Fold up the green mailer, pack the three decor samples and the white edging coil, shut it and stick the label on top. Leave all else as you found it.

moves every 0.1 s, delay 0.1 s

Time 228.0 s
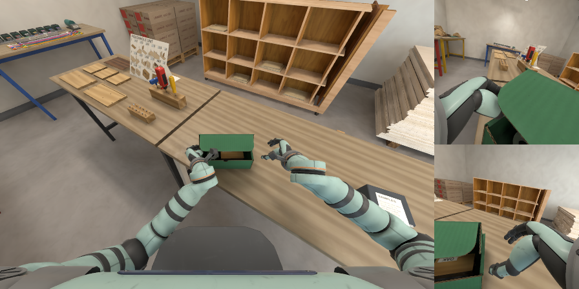C551 R547611332458583536547486587056t512505604i517573605m503573605e614598259 L482627343531553579593500464001t510466604i517452606m504453605e442626249 E500549

R473471506492482483500
R467476507492482484500
R462481507492483484500
R457488508492484485500
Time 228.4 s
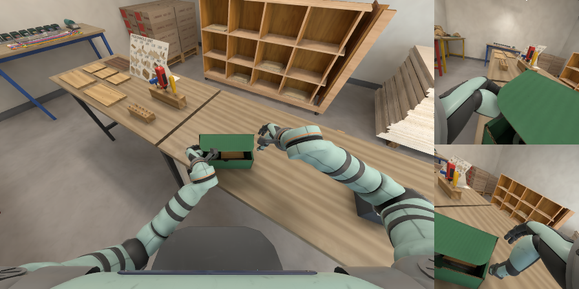C551 R536600334475595517518488598056t512505604i517573605m503573605e605589283 L482627343531553579593500464001t510466604i517452606m504453605e442626249 E500549

R452494509493484485500
R450499510494485486500
R451502509494487487500
R461508507495490491500
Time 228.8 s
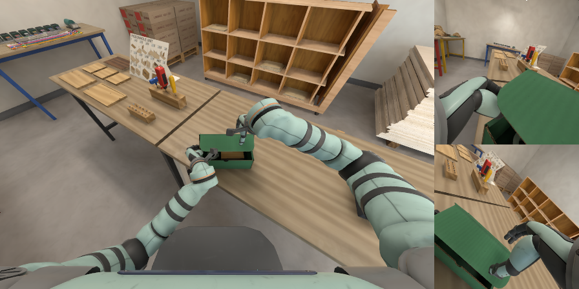C551 R518599337493600504496496600056t512505604i517573605m503573605e590583297 L482627343531553579593500464001t510466604i517453606m504454605e442626248 E500549

R474513505497493494500
R487518503499496498500
R497520502
R501512501
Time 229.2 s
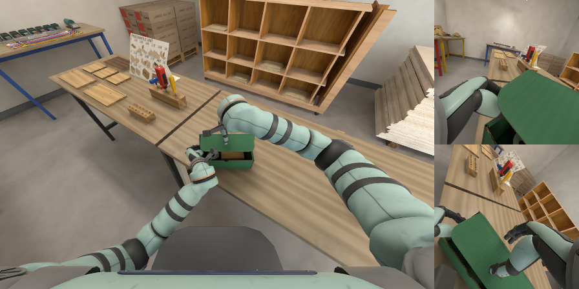C551 R506604340504600498484503599056t512505604i517573605m503573605e578582302 L482627343531553579593500464001t510467604i517453606m504454605e442626248 E500549

hold
R500500499i501500500
Ri501499500
Lt501494498i500506498m499500500
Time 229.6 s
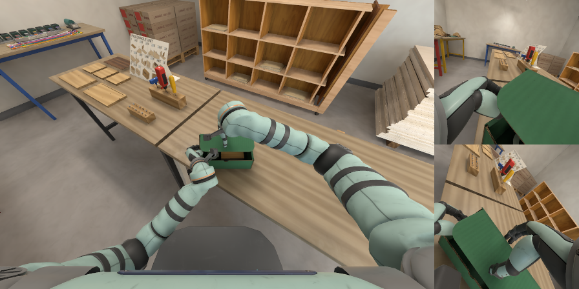C551 R506608341503600498484502599056t512505604i517574605m503573605e578584300 L482627343531553579593500464001t510467604i517453606m504454605e442626248 E500549

Lt500498499i500502499m499500500
Lt500501500i500499500m500499500
Lt500501500i500499500m501498500
Ri500499501 Lt500502500i500498500m501498500
Lt500502500i500498500m500497500
Lt501506500i499494499m500494500
Lt502508500i500493499m500493500
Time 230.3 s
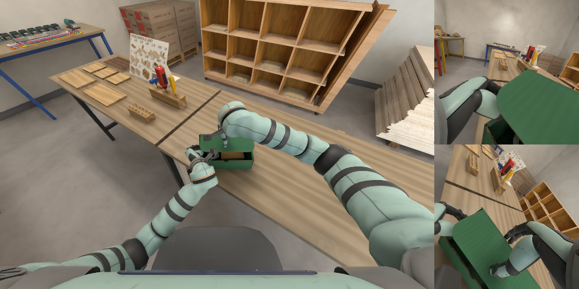C551 R506608340503600499484502599056t512505604i518574606m503573605e578584300 L482627343531553579593500463005t509469604i517450606m504451605e442626248 E500549

hold
Lt502504500i501497500
Li501500500m499499500
hold
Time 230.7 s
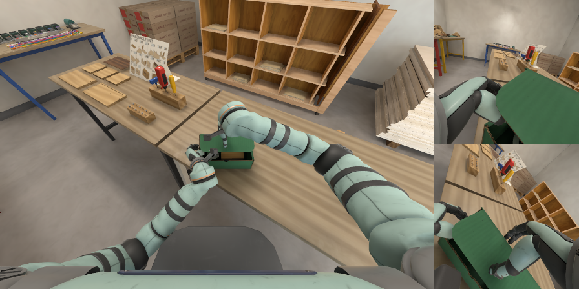C551 R506608340503600499484502599056t512505604i518574606m503573605e578584300 L482627343531553579593500463019t512476604i518444605m503445605e442626248 E500549

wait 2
Ri500498499
hold
L500498497
L500498487
L499498478t501497500i500503500m500503500e494503485
L498497478501504503500t501496499i500502499m500501499
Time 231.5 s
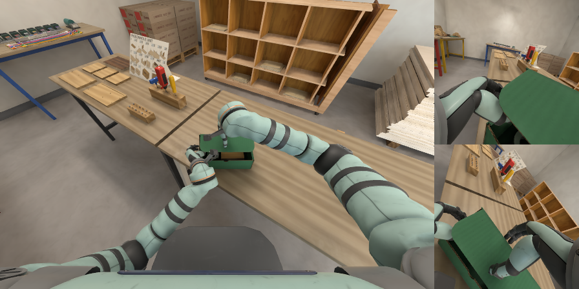C551 R506608340503600498484502599056t512505604i518573605m503573605e578584300 L482627339531553579593500463019t512477604i518444605m503445605e441627244 E500549

Ri500499501 L496497484500509507500t501488497i499507498m500504499
L493498492500515510500t500498500i500501500m500501500
L492499497500520513500t501493498i500505499m500503499
L491499499500521514500t500505502i500498502m500500501e451487515
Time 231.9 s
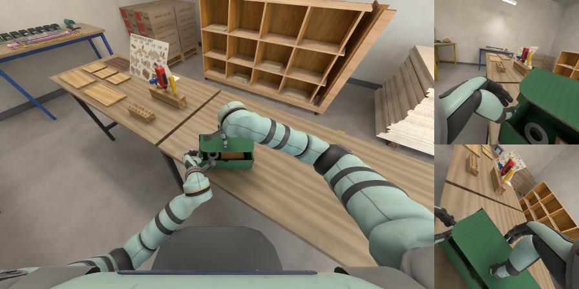C551 R506608341503600499484502599056t512505604i518574605m503573605e578584301 L480626334536556574587509451008t513469603i517449604m503448605e432627243 E500549

L491498500500521514500i500498501e450482518
L491498500500521515500e453478519
L492498499500521515500i500499500e455474519
L493497500500522514500e458471520
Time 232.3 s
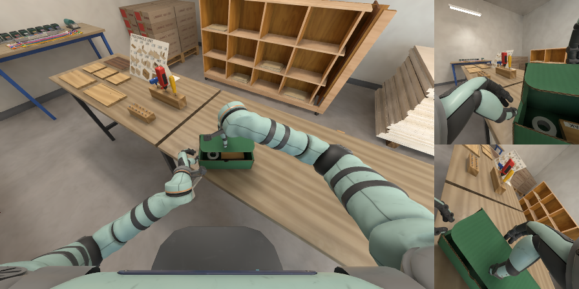C551 R506608341503600499484502599056t512505604i518573606m503573605e579584300 L477627333544566561563526427013t513473605i518447605m503448605e411619250 E500549

L494498500500522514500e462467521
L496498501500521514500e467465523
L498499502500521514500e473464524
L501500502500521514500
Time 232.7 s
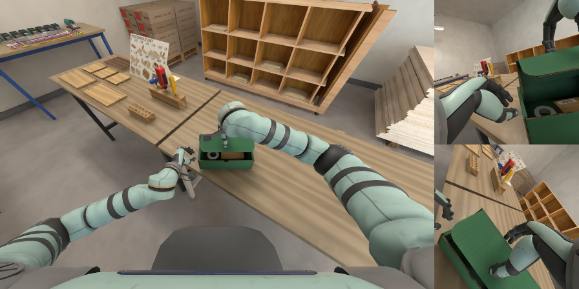C551 R506608341503600499484502599056t512505604i518573606m503573605e579584300 L475627333546576546529536411014t513474605i518447605m503448606e394606259 E500549

L504500502500521515500
L506500502500522515500
L507500503500522514500
L507501503500520513500e498465528
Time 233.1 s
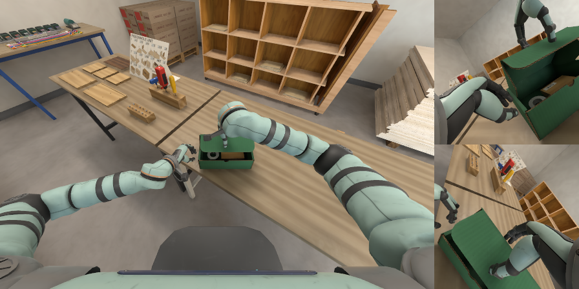C551 R506608340503600499484502599056t512505604i518573606m503573605e579584300 L476628334540587530485539409014t513474605i518447605m503448606e387588272 E500549

L506503503499518512500e501469526
L504506502499512509500e503482517
L502509500500506505500
L502511499
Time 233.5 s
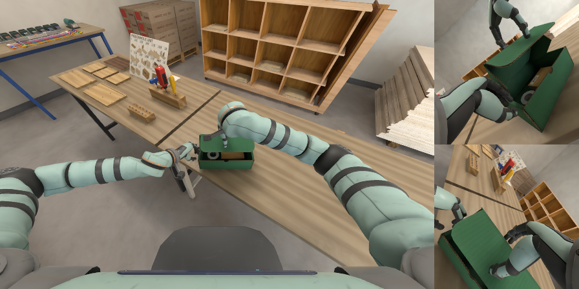C551 R506608340503600499484502599056t512505604i518573606m503573605e578584300 L478630335532592522461534415014t513474605i518447605m503448606e387579279 E500549

Ri501500499 L501511498500501500500
L500509498
hold
Ri500498500 Li500503500
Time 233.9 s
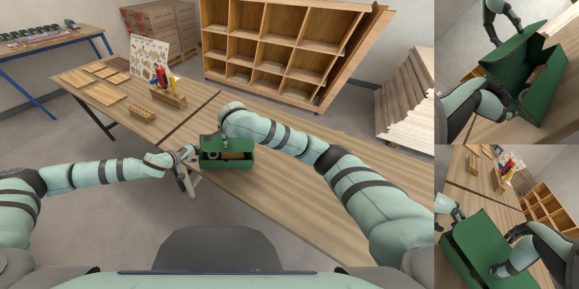C551 R506608341503600499484502599057t512505604i518575605m503573605e579585301 L478633336532592523458535416015t513474605i518445606m503448606e388581280 E500549

Li500504500
R501500500501500500500 Li500504500
R501507496507500501500i500498501 L501508500i500504500
R502514493514500502500
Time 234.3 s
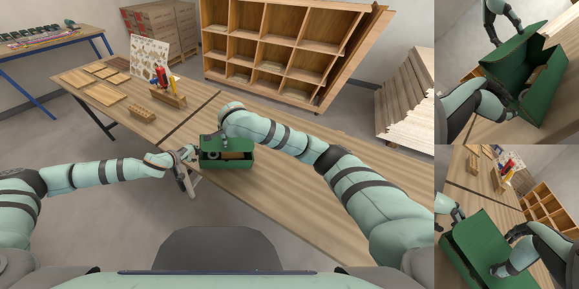C551 R506608341503600501484499599057t512505604i518574605m503573605e579586300 L478633336532592523458536416015t513474605i518446606m503448606e388581279 E500549

R502518493518500503500 Li499505499
R502519496520500503500
R502518501519499503500
R501517507516499502500
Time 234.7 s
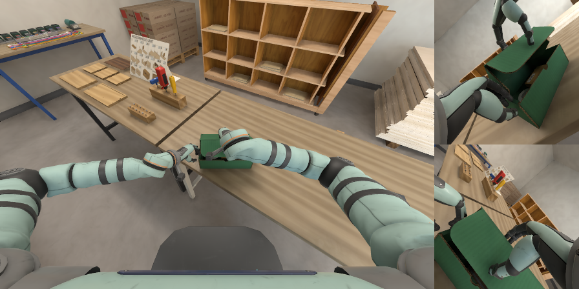C551 R507615339499597525485476596057t512504604i518574605m503573605e583593295 L478633336532592523458536416015t513474605i518446606m503448606e388581280 E500549

R501516511t500501500 Li500506499
R501516511500500500500
R501517506495500500500t500502500
R500516501492500499500t500502501i499499500 Li500507499
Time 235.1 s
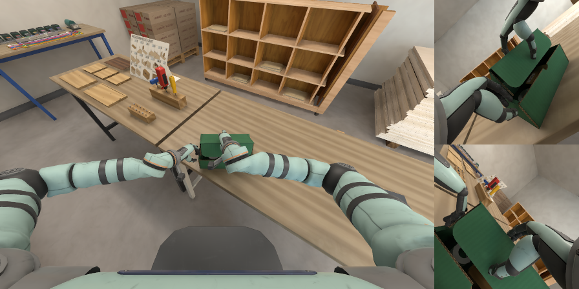C551 R507623343498593536485464592057t513504604i518573605m503573605e585595292 L478633336532592523458536416014t513474605i518446606m503448606e388581280 E500549

R501511499t500503501 Li499507498
Rt500504501
R501502502499500500500t500504500i500498500
Rt500507500i500496500m500498500 Li500508498
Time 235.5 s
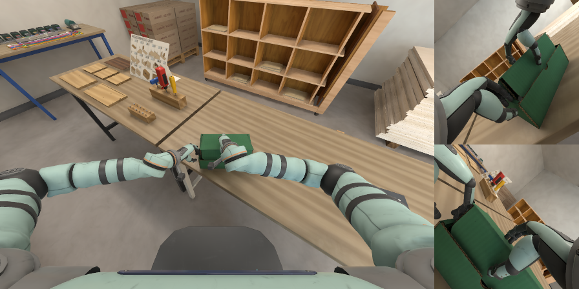C551 R507626343498595531484469594060t513502605i517574605m503574605e585595292 L478633336532592523458536416014t513474605i518446606m503448606e388581280 E500549

R501501501498500500500t500507500e500497502 Li500508498
R501501494493501500500t500502500i500499500m500499500e499497502
R501501488487501500500t500499500i500501500m500501500 Li500509498
R502503485487500500500t500497500i500501500m500501500
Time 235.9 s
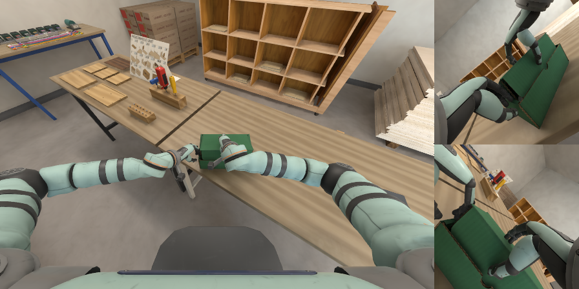C551 R507626342498596527485473595059t513503604i518575605m503575605e585595293 L478633336532592523458536416014t513474605i518446605m503448606e388581280 E500549

R504506485490500500500t500495500i500501500m500501500 Li499508498
R506508487493500500500t500496500i500501500
R506509490495500500500t500496500i500502500m500501500
R505510493496500499500t500499500i500502500
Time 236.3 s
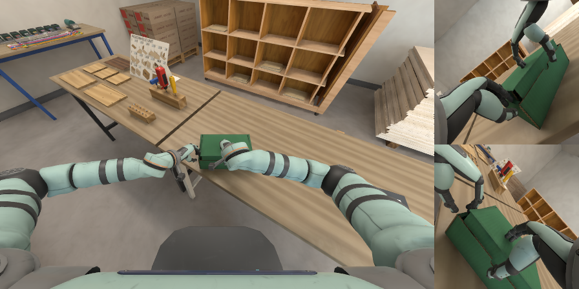C551 R508629335498599512485488598067t513499604i518577605m503580605e586596290 L478633336532592523458536416014t513474605i518447605m503448606e388581280 E500549

R503509495497500499500m500499500
R502507497m500497500
R501505499
R501503500m500496500
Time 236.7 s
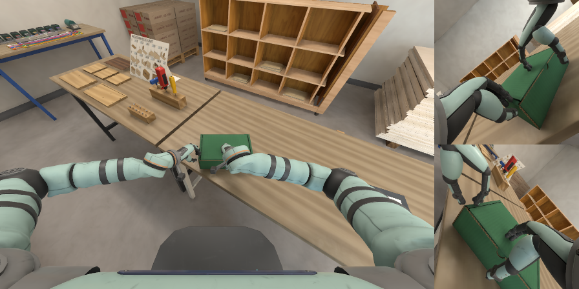C551 R509633333499600509485491598070t513498604i518579605m503582604e586597289 L478633336532592523458536416014t513474605i518447605m503448606e388581280 E500549

R501502500m500495501
R501502500
hold
Rm500495501 Li500509498
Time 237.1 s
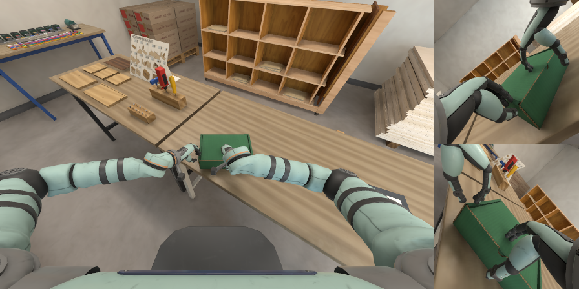C551 R509633333499600510485490598069t513498604i518579605m503581605e586598289 L478633336532592523458536416014t513474605i518447605m503448606e388581280 E500549

hold
R500499500t500503500i500495500m500494501 L500506499t500502500i500507498m500498500
R500487500t500508500i500490501m500490501 L500494499t500508500i499500499m500492500
R500473500t500512500i500486500m500488500e499491508 L501479499t500511500i499495499m500489500
R501465499t500512500i500487500m500488500e499488511 L501467499i500489500
R501466497t500511500i500493500m500489500e498489509 L501467497i500489501
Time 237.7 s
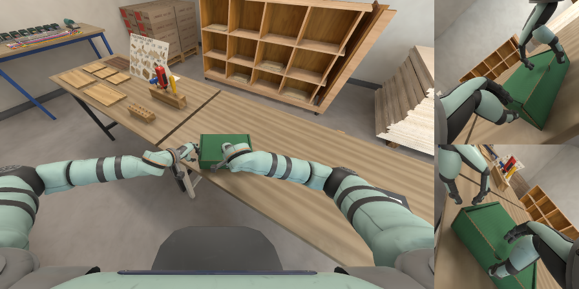C551 R509626332499600509485491598050t513507605i518568605m503570605e586594291 L478627335531592522458534416026t513482605i517446605m503439606e387575280 E500549

R500478498t500509500i500495500m500495500 L501479497
Rt500503500m500496500
Rt500503500
Ri500498500
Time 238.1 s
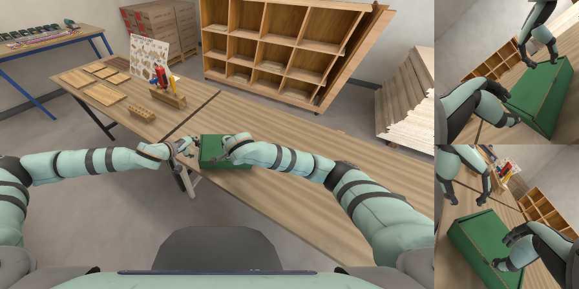C551 R509619332499600509485491598034t513516605i517561605m503562605e586593293 L478620335531593522458534416035t513485605i517437605m503436606e386572282 E500549

R501499499t500506499i500495499m500497499
Rt500501500i500499500m500499500 L500498499
Ri500501500 B499501496
B496503485
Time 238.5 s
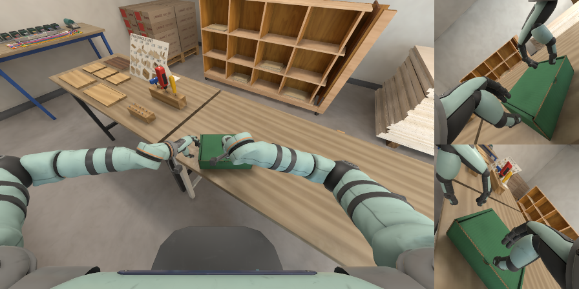C551 R509619332499600509485491598027t513519604i517558605m503560605e586593292 L478620335531593522458534416036t513485605i517437605m503436606e386572281 E500549

B491505470
B487507456
B484509444
L501498497 B482511436
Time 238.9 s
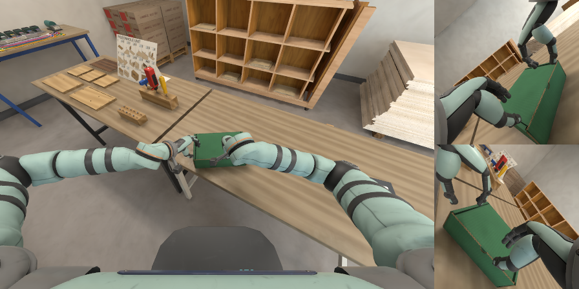C551 R509619332499600509485491598030t513518605i518560605m503560605e587593288 L478620335531593522458534416036t513485605i517437605m503436606e386572282 E500549

B480512432
B480512432
B482512436
B484510443
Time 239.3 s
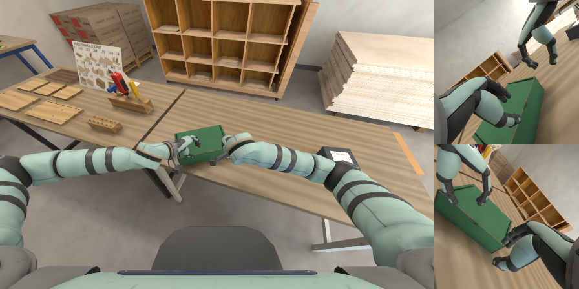C551 R509619332499600509485491598030t513518605i518560605m503560605e586593293 L478620335531593522458534416036t513485605i517437605m503436606e386572282 E500549

B487508454
B491505468
B495503483
hold
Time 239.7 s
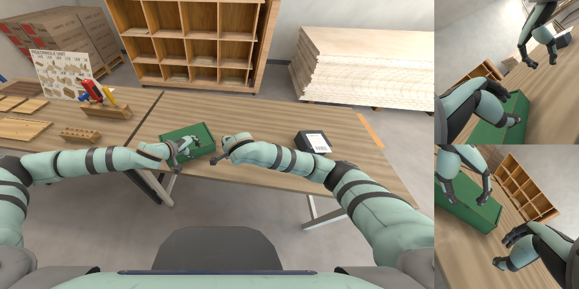C551 R509619333499600509485491598030t513518605i517560605m503560605e586593293 L478620336531592522458534416036t513485605i517437605m503436606e386572282 E500549

hold
hold
hold
hold
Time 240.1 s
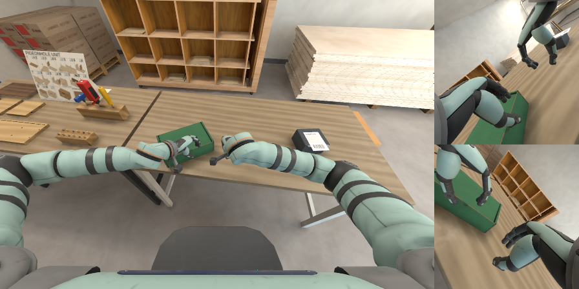C551 R509619332499600509485491598030t513518605i517560605m503560605e586593292 L478620335531593522458534416036t513485605i517437605m503436606e386572281 E500549

hold
R500500498499499501500
R500505496496498502500
R500510492493496504500
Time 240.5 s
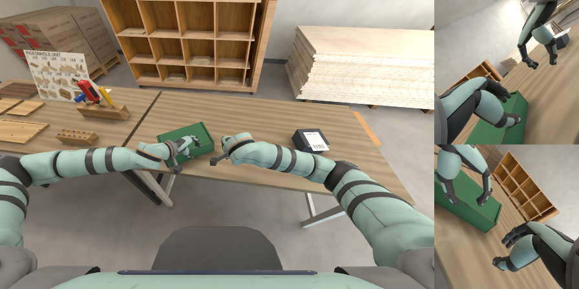C551 R509620332498600507484493598030t513518605i517560605m503560605e586593292 L478620335531593522458534416036t513485605i517437605m503436606e386572282 E500549

R500513488491494508500e511508488
R499515484489493511500e514511484
R499516481488491513500e517510481
R498514479488490517500
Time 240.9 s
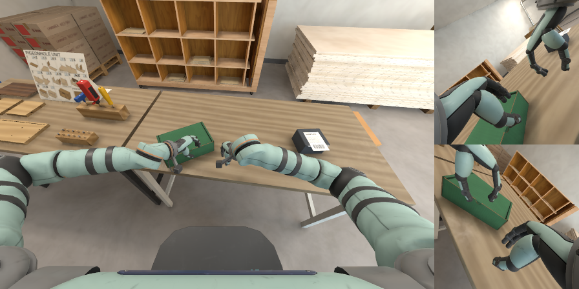C551 R508625327488599494477503597030t513518605i517560605m503560605e591596287 L478620335531593522458534416036t513485605i517437605m503436606e386572281 E500549

R499511480489491521500
R503507483492492524500
R509503488496495525500
R518500496501499525500
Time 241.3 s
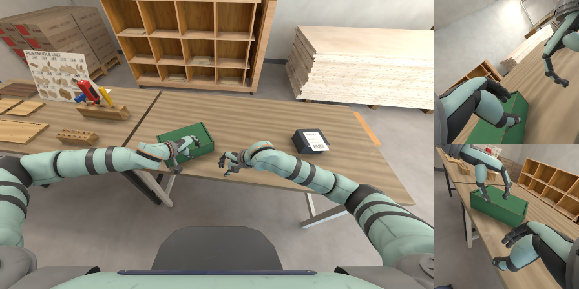C551 R507631318461589475461509592030t513518605i517560605m503560605e600600276 L478621335531593522458534416036t513485605i517437605m503436606e386572281 E500549

R529500503507503524500
R543501510512508521500
R559502515517513515500
R572502516522517509500
